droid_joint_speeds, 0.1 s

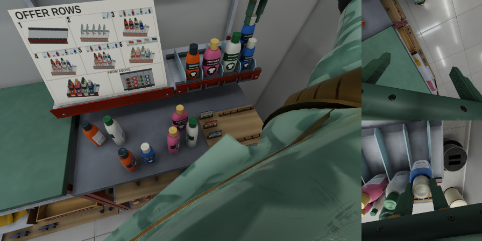R joints 120 78 -111 61 -128 119 -38, 395 -656 1168, 0 -1 -100, -34 -94 0, 29. L joints 168 67 -131 108 -113 142 -173, 325 379 1350, 1 1 -100, -43 90 0, 110. Torso joints 429. Base. Head -41 56. Camera 91 -47 1453, 42 -36 -83, -66 -75 0

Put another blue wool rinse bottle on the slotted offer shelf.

[-0.15, 0.16, 0.05, 0.27, 0.09, -0.20, 0.23, 0.83, 0.01, 0.00, 0.00, 0.01, 0.00, 0.00, 0.00, 0.00, 0.000, 0.000, 0.000, 0.00, 0.00, 0.00]
